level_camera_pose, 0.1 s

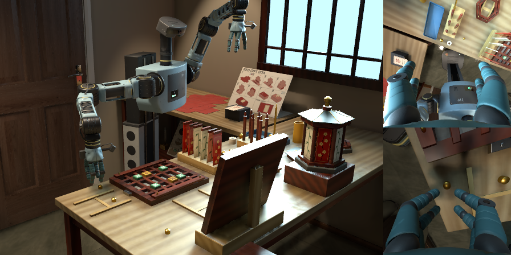R -377 713 1551, 1 100 0, 49 0 -87, 26, tips 19 -21 131, 19 21 131, -19 21 131, -19 -22 131. L 233 262 2146, 0 100 0, -44 0 -90, 112, tips 19 66 131, 19 -66 131, -19 -66 131, -19 66 131. Base. Camera 765, 0 30 95, 100 -2 0
R406678638501600500549500413026t500500500i500500500m500500500r500500500 L558565787500600500456500410112t500500500i500500500m500500500r500500500 B500500500

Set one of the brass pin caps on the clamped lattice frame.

R406685638500600500549500413026 L558565786500600500456500410112
